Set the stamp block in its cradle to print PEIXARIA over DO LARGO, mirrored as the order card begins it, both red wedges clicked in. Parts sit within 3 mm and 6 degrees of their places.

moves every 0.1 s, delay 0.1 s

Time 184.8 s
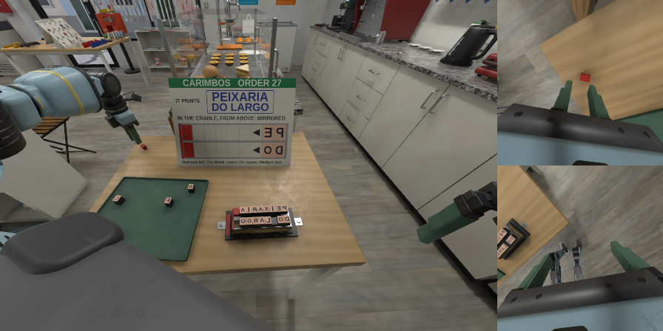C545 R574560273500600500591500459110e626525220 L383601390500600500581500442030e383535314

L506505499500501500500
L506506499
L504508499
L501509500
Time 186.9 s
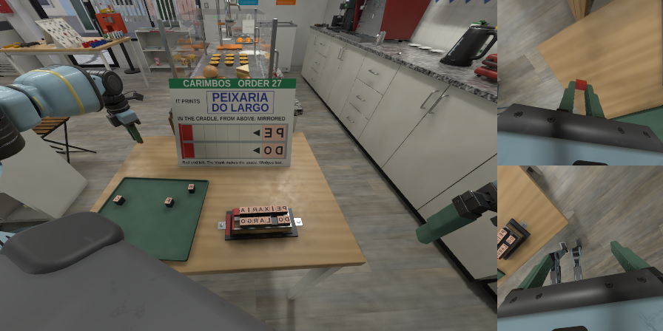C545 R574560273500600500591500459110e626525220 L385598389500600500581500441019e382536313

L507474490
L514483480
L523491470500501500500
L531497460500503500500
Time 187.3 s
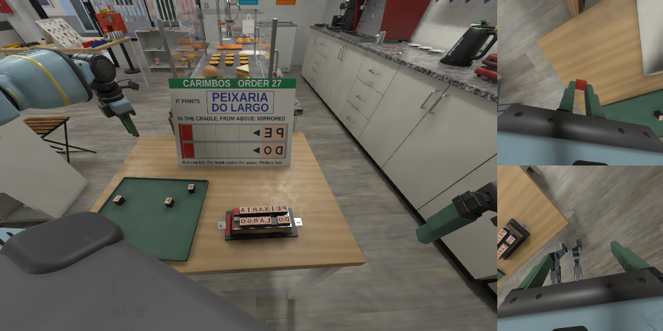C545 R574560273500600500591500459110e626525220 L391588381500600500580500440019e375532306

L535499456500504500500
L524500469499503500500
hold
L502501499
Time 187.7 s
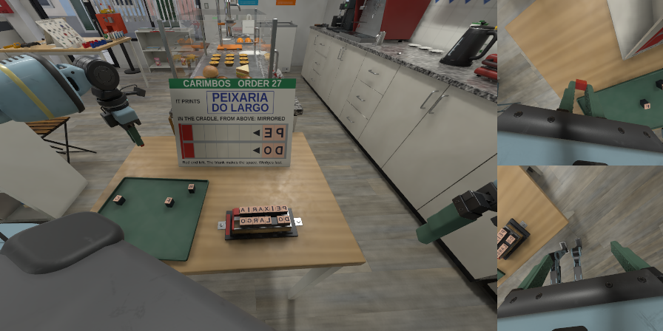C545 R574560273500600500591500459110e626525220 L401588369500600500578500437019e369534300

hold
L502500498
L517500481500503500500
L535501462500507500500
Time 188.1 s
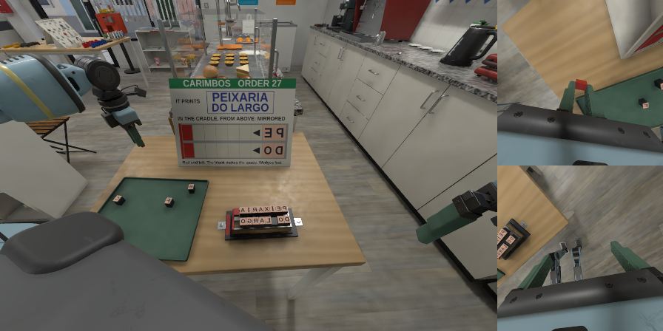C545 R574560273500600500591500459110e626525220 L402588368500600500578500437019e369534300

L545500452500510500500
L548500451500511500500e495505495
L550500453500512499500e501502502
L552501454499513499500
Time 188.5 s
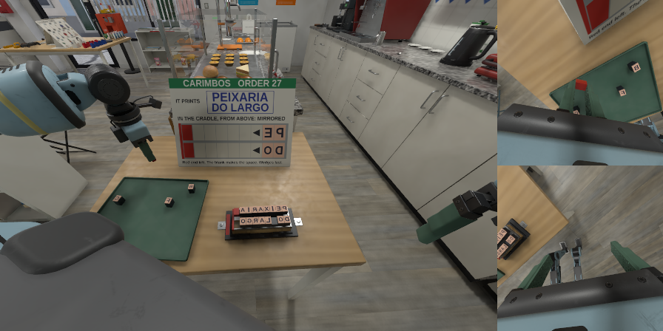C545 R574560273500600500591500459110e626525220 L421588349499600501568501426019e365535296

L554500456499515499500
L554500457499515500500
L555500458499516500500
L556501460500517500500e535482531
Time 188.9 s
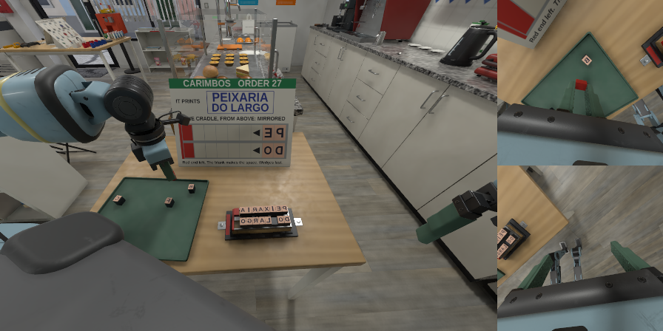C545 R574560273500600500591500459110e626525220 L447588328499600500548501412019e374529305

L558501461500518499500e545483534
L558500463499518499500e554482534
L558500466499517499500e559480531
L555501468499516499500e562483526
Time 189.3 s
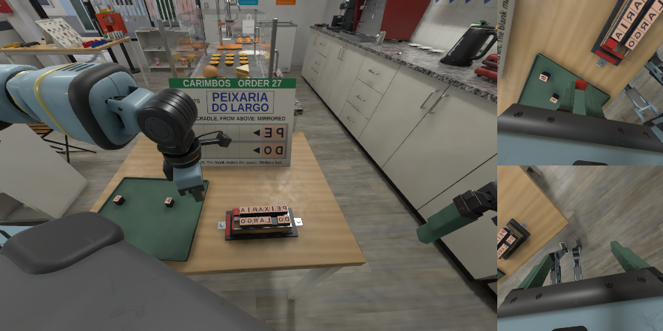C545 R574560273500600500591500459110e626525220 L468588314499600501527501404019e389523316

L547500474499514500500e554488520
L537500481500511499500
L523503488500507499500
L512505494
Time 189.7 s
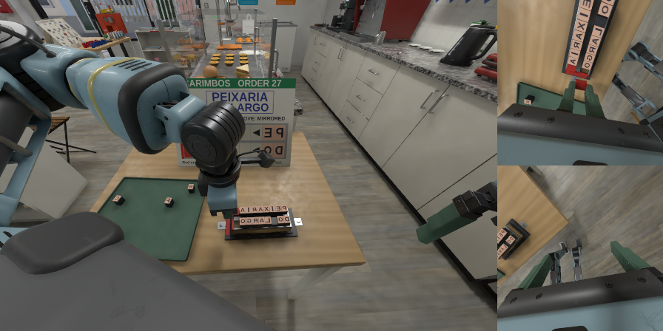C545 R574560273500600500591500459110e626525220 L486588305500600501509501400019e412518324

L505510498499501500500
L502514500
L500513501
L500508500
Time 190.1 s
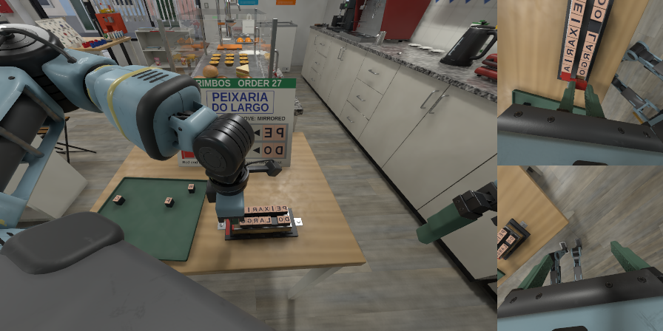C545 R574560273500600500591500459110e626525220 L488593304500600500507500400019e417519326

L500503500
L500501500
hold
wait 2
L500501500502501500500
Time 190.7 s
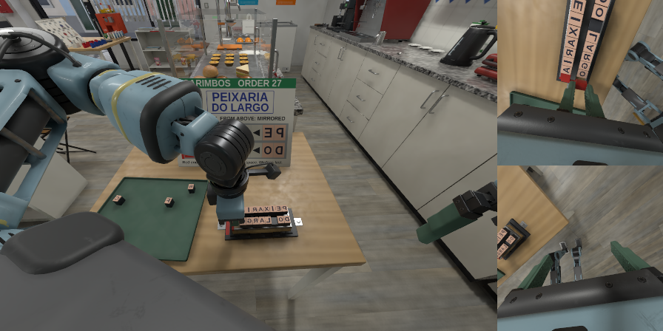C545 R574560273500600500591500459110e626525220 L488594304500600500507500400019e417520326

L499503500504502500500
L499504500505502500500
L500505500
L500506500
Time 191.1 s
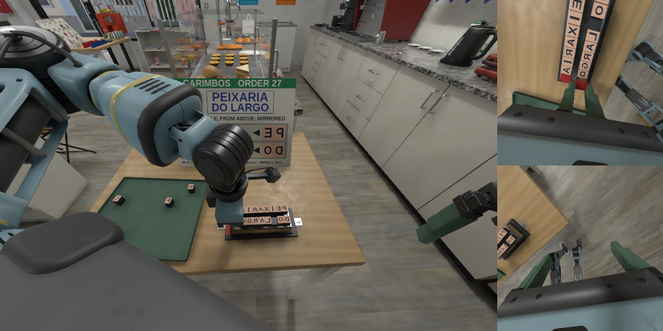C545 R574560273500600500591500459110e626525220 L487595304500600505505505400019e418519326

L500506500
L500505501501500500500e500506502
L500504500504500500500
L500504499506500500500
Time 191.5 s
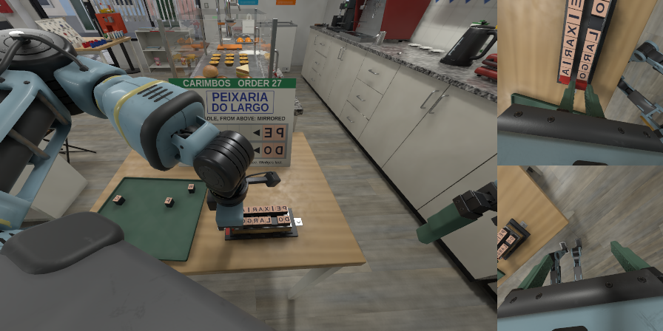C545 R574560273500600500591500459110e626525220 L487598304500600506505506400019e419521327

L500503500508500500500
L500502500507500501500
L500502499504500501500
L501502499
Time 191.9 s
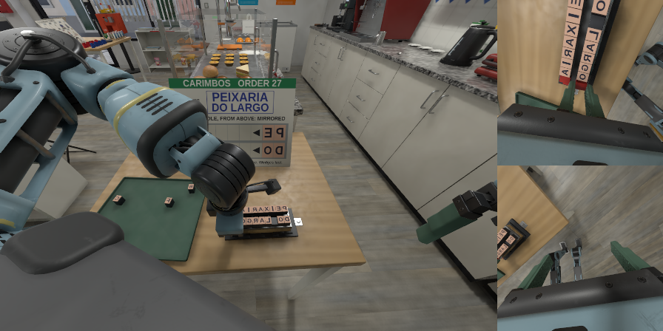C545 R574560273500600500591500459110e626525220 L487599304499599516505516401019e422520327

L500502499499500500500
L500502499496500499500
L500503500492500499500
L501503501490500499500
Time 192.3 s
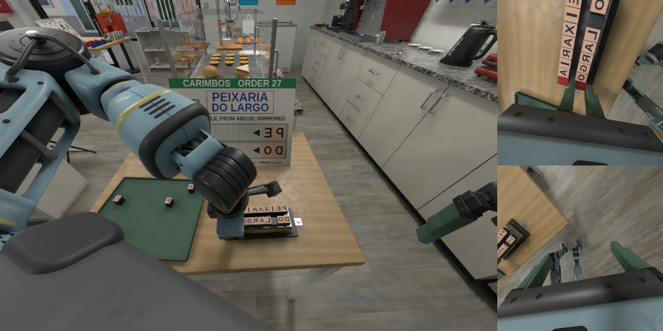C545 R574560273500600500591500459110e626525220 L488600303500599513505513401019e421521327

L500503501491500500500
L500503501493500500500
L501502501496500499500
hold
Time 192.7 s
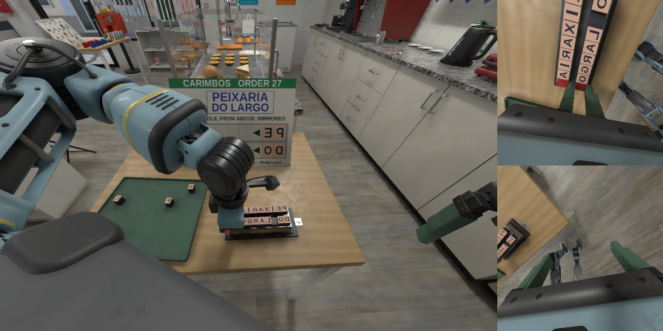C545 R574560273500600500591500459110e626525220 L488601304500600501505501400019e418523327

hold
L500502500500500500500
L500504500
L500506500
L500508500
L500509500
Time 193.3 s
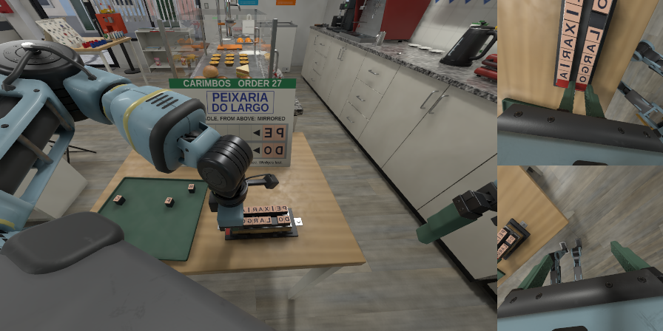C545 R574560273500600500591500459110e626525220 L488601304501600500505500400019e418523327

L500511500
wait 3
L501507500
L501504500
L501502500
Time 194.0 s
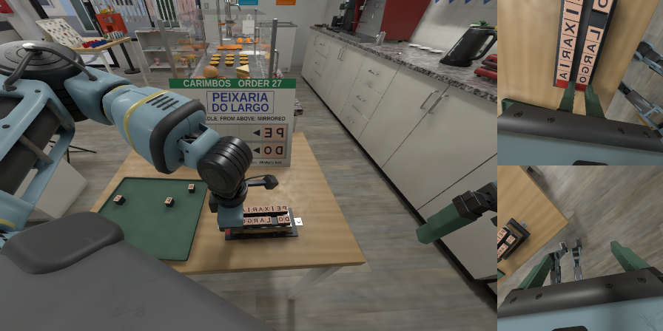C545 R574560273500600500591500459110e626525220 L488602304501600500505500400019e418524327

L501501500
L501500500
L501500500500500500510
L501500500500500500503
hold
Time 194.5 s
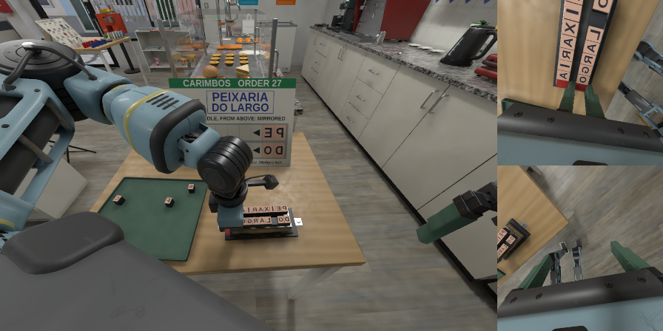C545 R574560273500600500591500459110e626525220 L488602303500600500505500400027e418523327

L500499501
L499495500e500501499
L500487500e498495498
L499479500e496489496
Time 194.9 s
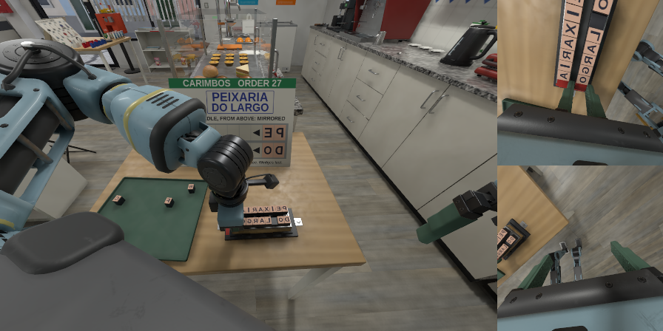C545 R574560273500600500591500459110e626525220 L488600304500600500505500400022e417522327

L498471501e493485494
L495467502e488486493
L486465506e478487490
L475465511500500501540e466490487
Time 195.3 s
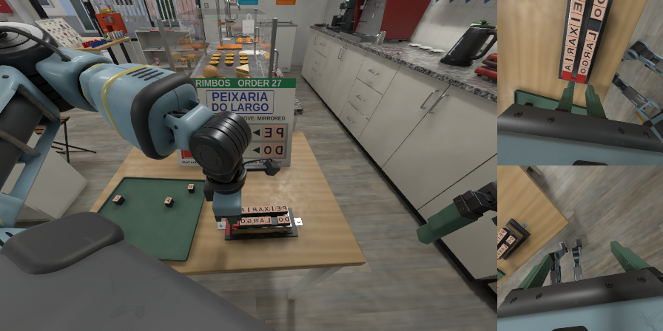C545 R574560273500600500591500459110e626525220 L487589304501600500505500400022e414518325

L462467517500500501540e453498482
L453471521500500500540
L448478523500500500540
L448486523500500501530
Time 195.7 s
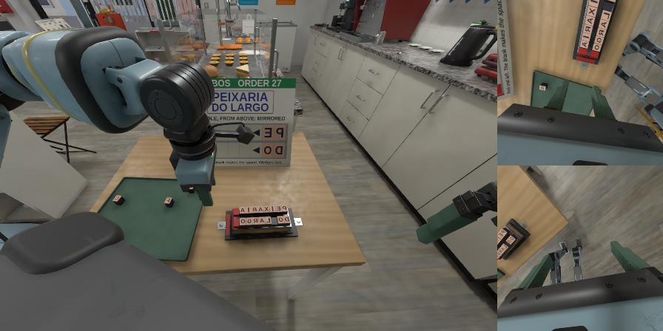C545 R574560273500600500591500459110e626525220 L469574312501600500505500400058e389517314

L457494520
L468499515
L481500509
L491500505
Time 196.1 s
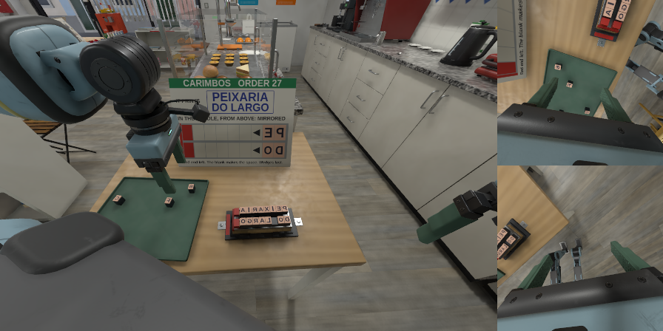C545 R574560273500600500591500459110e626525220 L454571319501600500505500400080e378522307

L497500502
hold
hold
hold
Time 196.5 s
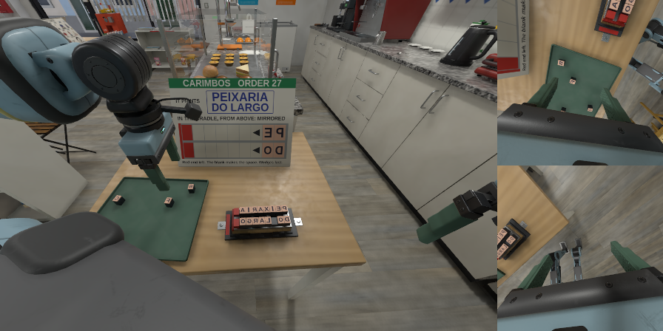C545 R574560273500600500591500459110e626525220 L451571320500600500505500400080e376523305

hold
hold
hold
hold
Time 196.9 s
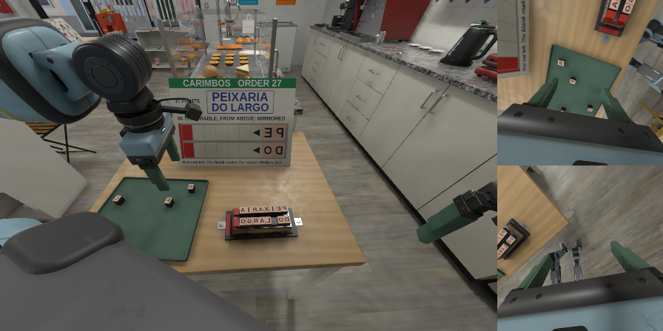C545 R574560273500600500591500459110e626525220 L451571320500600500505500400080e376523306

hold
hold
hold
hold
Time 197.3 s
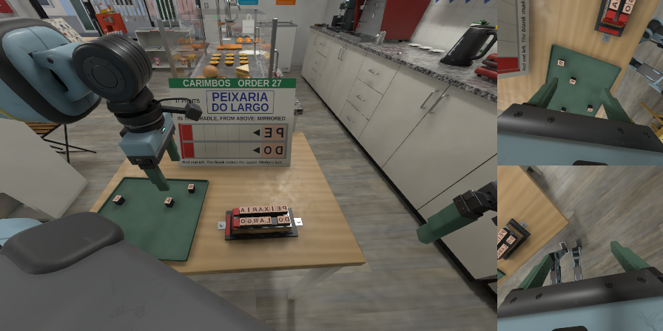C545 R574560273500600500591500459110e626525220 L451571320500600500505500400080e376523306

done
